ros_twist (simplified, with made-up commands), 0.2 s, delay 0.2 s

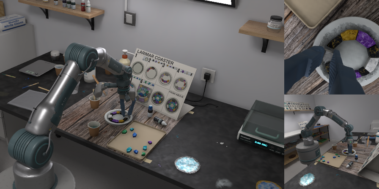R 649 -192 30, 2 -7 -100, -24 97 -7, 15. Base. Camera -878 -606 1034, 85 18 -49, 24 -97 5

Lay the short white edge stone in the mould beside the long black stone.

twist: {linear: {x: -0.004, y: -0.004, z: -0.001}, angular: {x: 0.67, y: 0.21, z: 0.05}}
gripper: {position: 0.011}
cmd_vel: {linear: {x: 0.000, y: 0.000}, angular: {z: 0.00}}
